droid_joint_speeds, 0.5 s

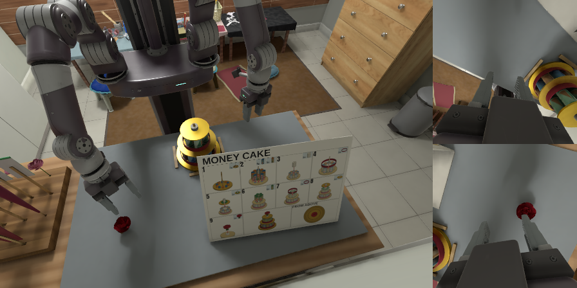R joints 2 29 36 72 27 28 -51, 575 -162 128, 30 20 -93, 46 -89 -4, 64. L joints 20 8 28 108 1 35 -1, 373 300 175, 0 -1 -100, 34 -94 1, 44. Torso joints 673. Base. Camera 868 65 725, -58 11 -81, 23 97 -3

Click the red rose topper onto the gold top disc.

[0.16, 0.24, 0.07, -0.33, 0.28, 0.03, -0.57, 0.32, 0.00, 0.00, 0.00, 0.00, 0.00, 0.00, 0.00, 0.53, 0.000, 0.000, 0.000, 0.000]
